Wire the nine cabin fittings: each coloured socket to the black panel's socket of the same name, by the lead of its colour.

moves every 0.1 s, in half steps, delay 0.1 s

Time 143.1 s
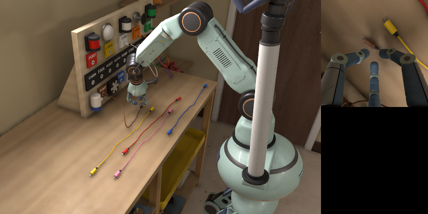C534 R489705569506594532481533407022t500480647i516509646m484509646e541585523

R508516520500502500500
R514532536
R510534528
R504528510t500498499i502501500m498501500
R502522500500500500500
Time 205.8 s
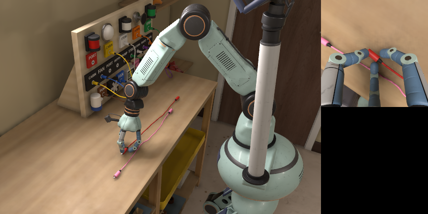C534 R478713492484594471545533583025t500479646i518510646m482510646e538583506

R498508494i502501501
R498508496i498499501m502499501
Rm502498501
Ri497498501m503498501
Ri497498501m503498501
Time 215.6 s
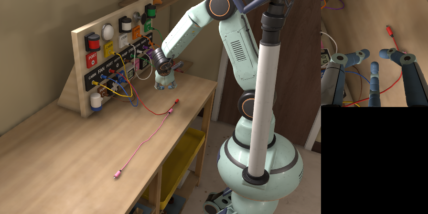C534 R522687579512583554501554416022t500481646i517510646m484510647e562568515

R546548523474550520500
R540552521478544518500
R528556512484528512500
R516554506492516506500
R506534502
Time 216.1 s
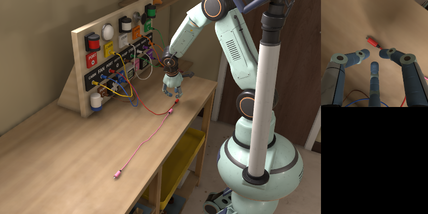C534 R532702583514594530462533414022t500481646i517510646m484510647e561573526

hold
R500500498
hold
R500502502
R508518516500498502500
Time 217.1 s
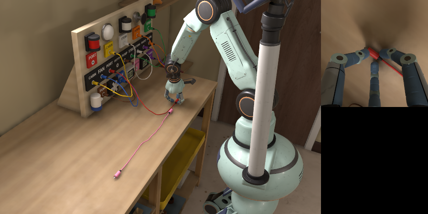C534 R535712587514595530460533414024t500480646i517510646m483510647e557579534

R502508504
R502504506
R502504506
R504506506t500499501
R504506508m498500501
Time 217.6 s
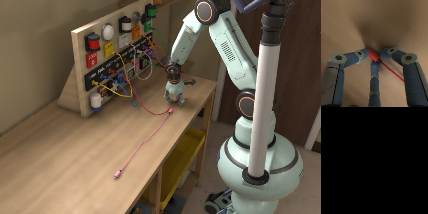C534 R535713588513594530461533414025t500479646i518511646m482510646e556580535

R504508506t500503501i497498501m503498501
R502508504t500499501
Ri497498500m504498500
Rt500503499i497498498m504498498
Rt500507498i494497497m506497497
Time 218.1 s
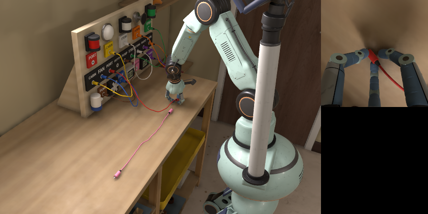C534 R536713589513594530461533414020t500479647i515508646m486508646e556580536

hold
Rt500506498
Ri498499499
hold
hold
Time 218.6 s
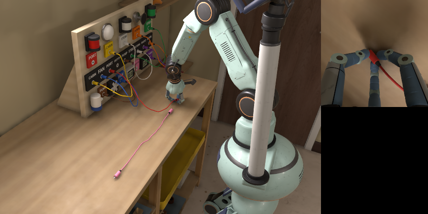C534 R536713589513594530461533414015t500481646i512507645m488507645e556580536

R500502498
R500496498
R502492500
R502486502t500506498i495497498m504496497
R500468502t500506498i494496497m506495496
R494446498502494498500t500505498i492496496m507495496
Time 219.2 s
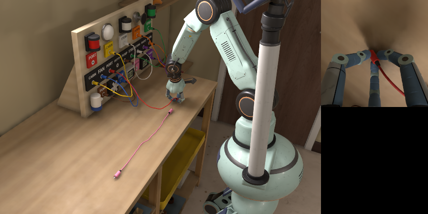C534 R536711589513594530461533414012t500484645i512507645m489507645e557579535

R476430484510480490500t500506498i492496496m508496496
R458426469516464484500t500507497i491495495m509496495
R444430463522452480500t500508497i490495495m510495495
R442440461526450480500t500508496i489494494m511494494
R440444461528448480500t500509496i488494493m512494494
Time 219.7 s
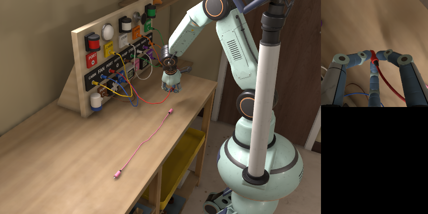C534 R528694585514589543486545412010t500485645i511506644m490506644e561571522

R440446461530448480500t500510495i487494492m513494493
R443448459532448480500i486493492m513493492
R445450459532448482500t500511494i485493491m514493491
R445452459534448484500t500512494i484492491m515492491
R447452459534448484500i483492490m516492490
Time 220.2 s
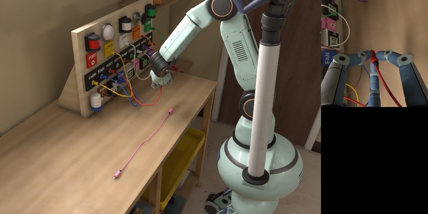C534 R512679575501571570536566434009t500485645i510506644m490506644e562567510

R446454461534450486500t500513493i482491489m517491489
R446456461536450486500t500514493i482491488m518491489
R445456459538448486500t500515492i481491487m519490487
R445456459538448488500i480490486m520490486
R445460459538450490500t500516491i479489486m521490486
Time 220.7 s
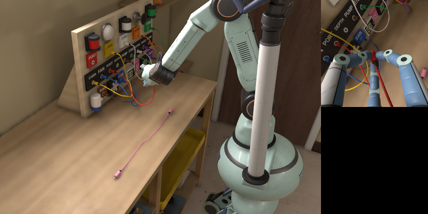C534 R496665565472546584567572483009t500486645i510506644m490506644e563566504

R443462459538450490500i478489485m522489485
R443464459538450490500t500517490i477489484m523489484
R439464459540448491500t500518489i477488483m523488483
R426470465538450492500t500519489i476488482m524488482
R412476475536454492500i475487481m525487482
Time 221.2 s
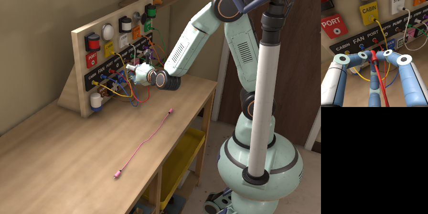C534 R479654553437522575569561540008t500486645i510506644m491506644e562566503

R408486501524472496500t500520488i474487480m526487481
R408494525510486498500t500520487i473486479m526486479
R420502531502496500500
R438504523t500522487i472486477m528485478
R466504514t500522486i471485476m528485477
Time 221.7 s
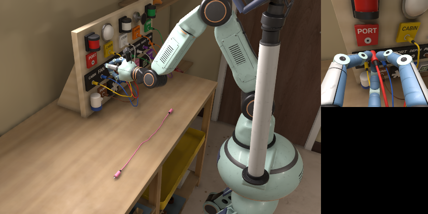C534 R456650554422512562559548565008t500487644i510506644m491506644e553571507

R488502506i470485475m529485476
Rt500523485i470484474m530484475
Rt500524484i469484473m531484474
R500500502i468484472m531483473
R494502506t500525483i468483471m532483472
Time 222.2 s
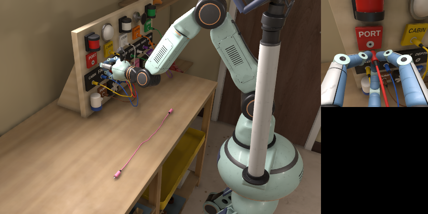C534 R451651555422512562559549564007t500487644i510506643m491506644e550573507

R486502510502500502500i467483470m532483471
R482502512t500526482i467482469m533482470
R482504512502502502500i466482468m534482469
R482502510t500527481i465482467m534482468
R484500506500500502500
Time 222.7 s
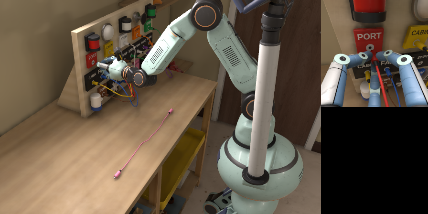C534 R447651558423510563559549565007t500487644i509506643m491506644e547576509

R486500506
R486500508
R484500508
R482500510
R480500512
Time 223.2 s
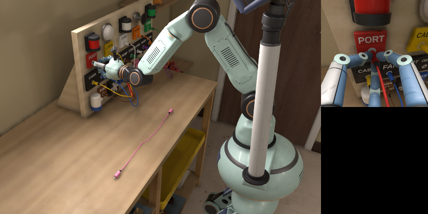C534 R444651559422510562558549565007t500488644i509507643m491507643e545578509

R478500514
R478500512t500527481i467479468m533479468
hold
hold
hold
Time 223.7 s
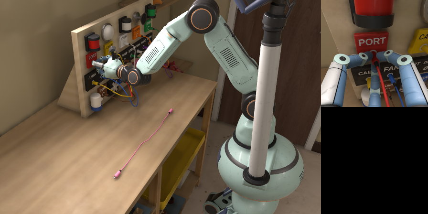C534 R442651560422510562558549565007t500488643i509507643m491507643e544578510

R494502506
R500502504t500521487i473484478m526483478
R500502502t500508496i490494494m510494494
Rt500500499i500501500m500501500
Rt500498499i502502500m498502500
R498500504t500496499i503503500m497503500
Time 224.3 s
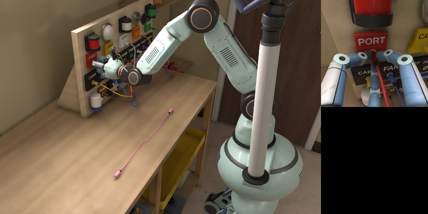C534 R443651560422509562558549565010t500486644i511507644m490507644e544578510

Rt500490501i510506501m489506501
Rt500487502i511505502m488505502
Rt500492502i508504502
Rt500497502m496501502
Ri502501501m498501501
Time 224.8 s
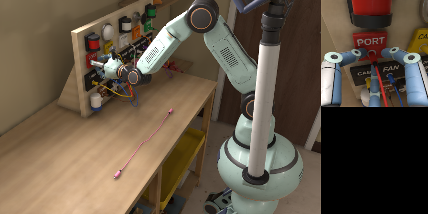C534 R442651561422510562558549565034t500474645i521513645m479513645e544578510

Rt500498502
hold
hold
R526500486t500497501
R558498471
R583492455t500499500
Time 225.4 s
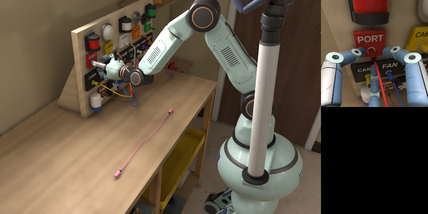C534 R446651558422510562558549565038t500472647i523514646m477514646e546577509

R595484445t500506499i497498500m504498500
R595468431500500498500
R581458423504496492500t500506499i496498500m504498500
R549476421512484478500t500504500i496498500m504497500
R519504422520472462500t500502499i497498499m503498499
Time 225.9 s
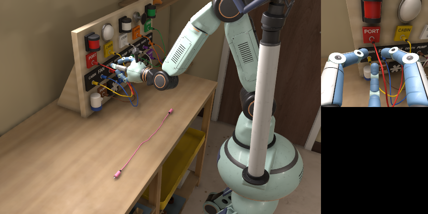C534 R469645541421512560558545568029t500478646i520512646m481512646e563565502

R501524428527466456500t500513494i483490491m517490491
R497532434527464458500t500505498i494496497m506496497
R497536436527462458500t500511495i486492492m514492492
R497536436527460458500t500497502i502501502m498501502
R499536438527460460500t500492504i509505505m491505505
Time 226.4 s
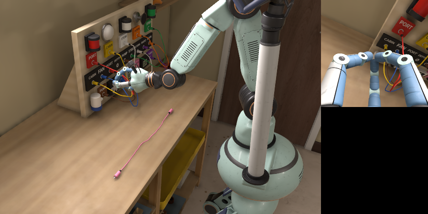C534 R469653521414533538542505591001t500490642i507504640m494503640e572561499

R501536438526458462500i510506506m490506506
R501538438526456462500
R501540440526456464500t500499501
R501540440524454464500
R503540440522454466500
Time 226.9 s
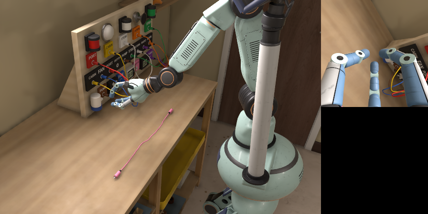C534 R469664504419556516500473596022t500480647i517509646m484509647e574561498

R505540442522452468500
R505540444522450468500
R507540444520448470500
R507540446518448472500
R507542448516448472500
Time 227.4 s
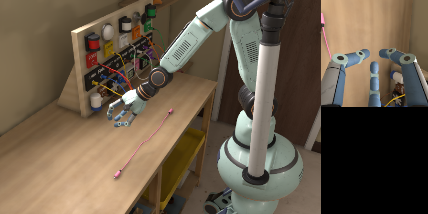C534 R470676488436577495449462577022t500481647i517509647m484509647e569563497

R507538448512448474500
R509540446510446476500
R509542446510442478500
R509544452508442478500
R511546454506444480500
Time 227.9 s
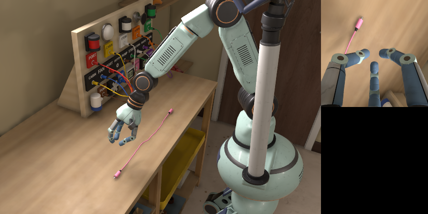C534 R473688473462590479411471535022t500481647i517509647m484509647e557568495

R511550458502448482500
R510552464500454486500
R506554474500466490500
R504554486500482494500
R502536496500494498500
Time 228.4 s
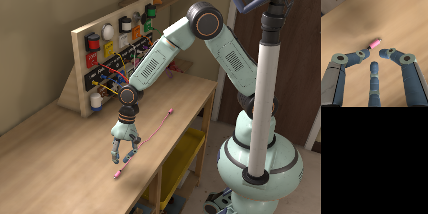C534 R476702464485594471401483496022t500481647i517509647m484509647e543577493

R500512500
hold
hold
R494514488500502500500
R490530478
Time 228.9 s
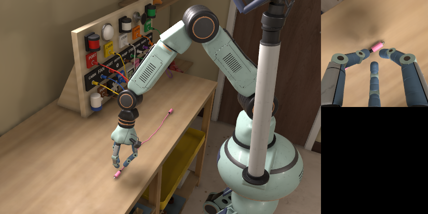C534 R476705463486594470401484495022t500481647i517509647m484509647e540580492

R492534484500502500500
R498528496t500498500i502501500m498502500
R502520500
R500512500m498501500
R498508498
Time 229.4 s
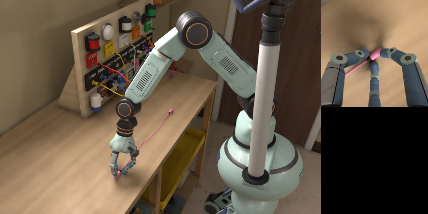C534 R475712460485594471401484496026t500479647i518510646m482511647e535584490

R498508496
R498508494
R500508494
R500508494
R498508492
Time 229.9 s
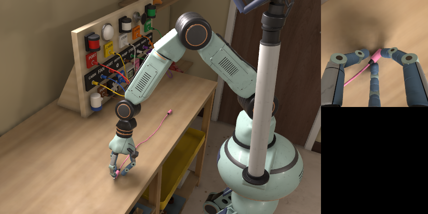C534 R474713459485594470401484496026t500480646i519511646m482511646e535585490

R498508494t500504500m504498500
hold
Ri501500500
Rt500504498i493496497m506496497
hold
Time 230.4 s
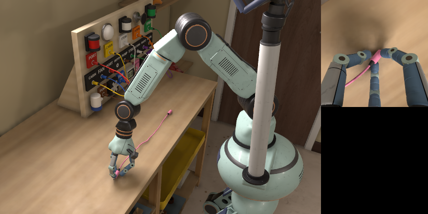C534 R474713459485594471401484496020t500484646i519511646m486509646e534585489

hold
hold
hold
R500500500
R500494500
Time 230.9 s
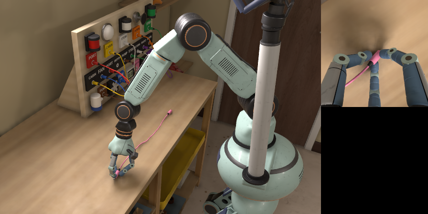C534 R474713458485594470401483496016t500486644i517510645m488507645e534585489

R500490498t500502500i494497499m503499499
R500484498t500503499i494496498m505498498
R500468500t500504498i493496497m506498497
R502450510500502500500t500505498i492495496m508497497
R509442542496508500500t500506497i490495495m508496496
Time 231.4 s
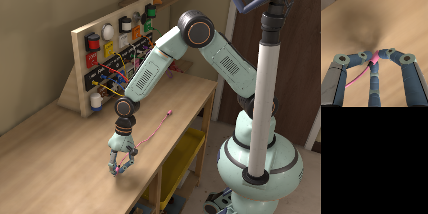C534 R474708458485594471401484496014t500486644i516509645m488507644e537583489

R519444574492514500500i489494495m509495496
R529460600488520500500t500507497i488494494m509495495
R533478616488524500500i487493493m510494495
R536490622488526502500t500508496i486493492m511494494
R538496623488526502500t500509496i485492491m512493493
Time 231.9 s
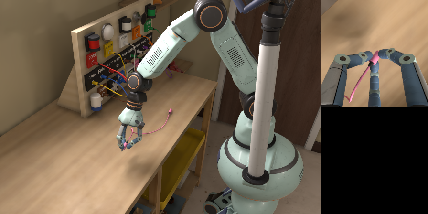C534 R481697482479591465402483515012t500487644i515508646m489506644e548574501

R540500623488526504500t500510495i484491490m513493492
R542504621490528504500i483491490m514492492
R544506621490530506500t500511495i481490489
R545506617492530510500t500511494i480490488m515491491
R547506617492530512500t500512494i479489487m516490490
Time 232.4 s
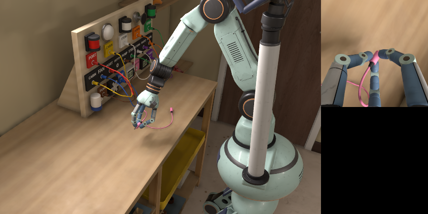C534 R492697515464585462411481542011t500488644i515508646m489506644e556571515

R548506619494530512500t500513493i479489486m517490489
R550506619494532514500i478488485m518489488
R549506617494534516500t500514493i477487484
R546508619496536520500t500515492i476487483m519488487
R544508619498536522500t500515491i475486482m520488486
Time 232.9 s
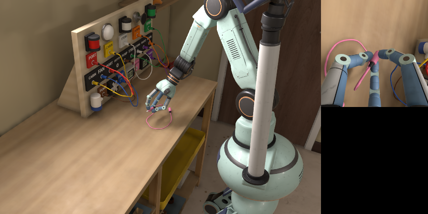C534 R505698547442576471431474567011t500488644i515508646m490506644e564573530

R544508621500538522500t500516491i474486481m521487485
R540506619500538524500t500516490i473485479m522487484
R536504618502540526500t500517490i472485479
R534504618502542528500t500518489i471484477m523486483
R530504622504542530500
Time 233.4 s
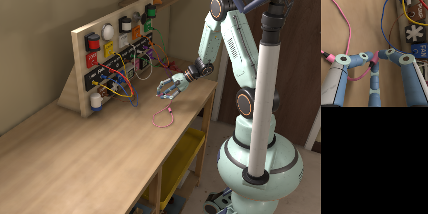C534 R517699584418558499471461587010t500489644i514508645m490506644e573583552

R522502620506540528500t500519488i470483475m525485481
R514502622508540528500
R506502620508538528500t500520487i469482473m526485479
R494504622510536528500i468482472m527484479
R479504616510530526500t500521487i467481471m527484478
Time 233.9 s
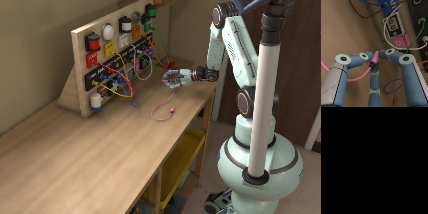C534 R522699615412537529510454588010t500489643i514508645m490506643e577594564

R447504599508522518500t500521486i466481469m528484477
R415504579506514510500
R401502557t500523485i465480467m529483475
R405502541500502502500
R418502527t500525482i465479468m532481471
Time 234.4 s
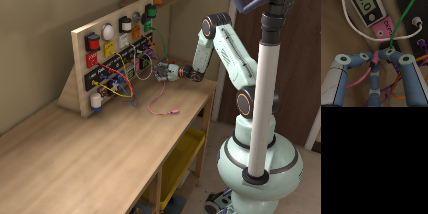C534 R505699639413524543527451583009t500490643i514509645m490506643e570608570

R436502513
R458502503t500526481i464479466m533481469
Rt500524484i465479469m531482472
Rt500519488i471482476m526485479
Rt500518490i472483479m524485482
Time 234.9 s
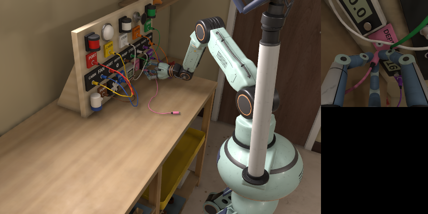C534 R494700642413524543528451583009t500490643i514509645m491506643e563612570

hold
hold
hold
hold
R490498504496498490500
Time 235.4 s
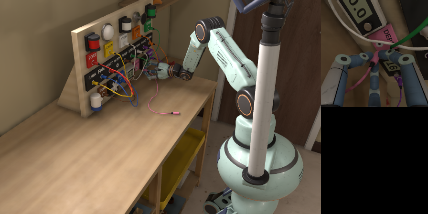C534 R494700642413524543528451583010t500489644i514508646m490506643e563612570

R480498510490496480500
R476498512488494476500t500521487i470482476m527485479
R478500512490494478500t500524484i467480471m530483474
R480498512494498486500t500527481i464479466m533481470
R484498508t500522486i468481474m528483477
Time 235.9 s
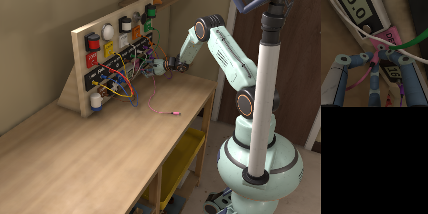C534 R489700644417541537516454587009t500490644i514508646m490506643e562609568

R484500506t500519488i472483478m525485481
R486500506
R492500504
R496500502t500521487i470482476m527484479
Rt500524484i467480471m530482474
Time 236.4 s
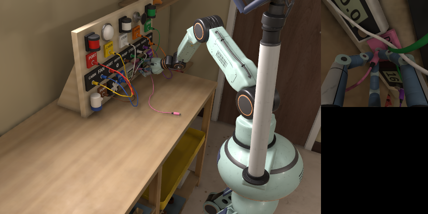C534 R486700646417542537516455588009t500490644i514508646m490506643e561610568

Rt500526481i464479466m533481469
Rt500528480i463478464m534480468
hold
R496502502t500527480
R490502504
R482500506
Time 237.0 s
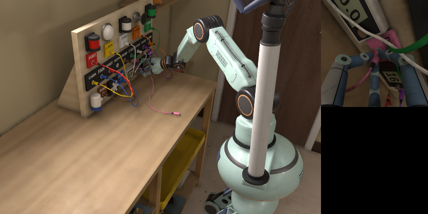C534 R486700646417542537516455588008t500490643i514508646m491506643e561610568

R478502508
R476502510
R476502508
R478504508
Ri465479468
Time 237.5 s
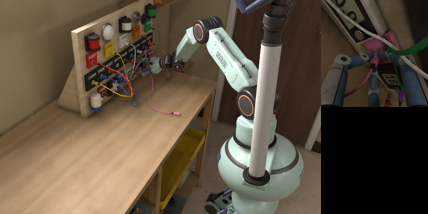C534 R485699647417542537516455588007t500490643i512508644m490503642e560611568

hold
R484504506
R490504502
R496504500
R498504498
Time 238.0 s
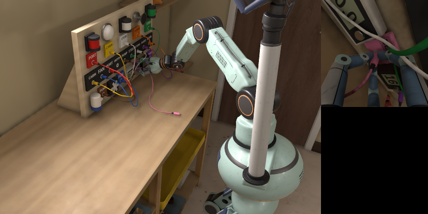C534 R484699646417542537516455588007t500490643i512508644m490502642e560611568

hold
R496504500
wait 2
R496506500
R496508500
R488508504
R480508506
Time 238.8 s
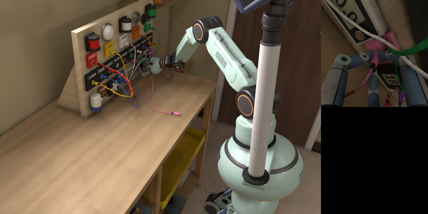C534 R485699646417542537516454587007t500490643i512508644m490502643e560611568

R474508510
R468508512
R468508512
hold
Ri471478474m533494473
